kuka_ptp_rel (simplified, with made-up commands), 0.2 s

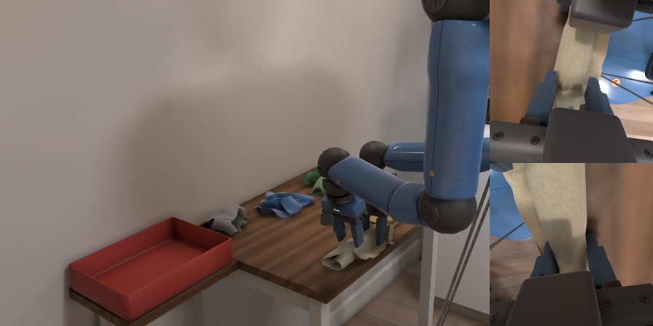R joints -29 0 90 0 -89 -63, 387 -43 16, 0 0 -100, 100 3 0, 37. L joints -16 -7 102 17 -89 -72, 385 63 56, 1 -30 -95, -100 -4 0, 39. Torso joints 738. Base. Camera -336 1121 702, 67 -66 -33, -71 -70 -5

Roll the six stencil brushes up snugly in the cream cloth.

R: PTP_REL {A1 0.06, A2 0.06, A3 -0.11, A4 0.02, A5 0.02, A6 -0.06}
R: GRIP(34.7)
L: PTP_REL {A1 0.25, A2 2.24, A3 -1.59, A4 -0.58, A5 -3.71, A6 0.79}
